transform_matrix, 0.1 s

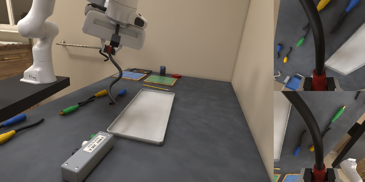R 657 -103 233, -32 15 -93, -91 -33 26, 21. L 624 -15 233, -9 -29 -95, 92 34 -19, 21. Camera 848 -713 307, -14 94 -32, 99 16 5
right matrix: 0.267 -0.908 -0.323 0.657 -0.932 -0.329 0.154 -0.103 -0.246 0.259 -0.934 0.233; gripper: 0.021
left matrix: -0.377 0.922 -0.092 0.624 0.895 0.337 -0.292 -0.015 -0.238 -0.192 -0.952 0.233; gripper: 0.021

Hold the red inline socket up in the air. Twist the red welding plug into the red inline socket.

right matrix: 0.267 -0.908 -0.321 0.657 -0.932 -0.328 0.153 -0.103 -0.245 0.258 -0.934 0.233; gripper: 0.000
left matrix: -0.381 0.918 -0.109 0.626 0.893 0.335 -0.300 -0.015 -0.239 -0.211 -0.948 0.233; gripper: 0.000
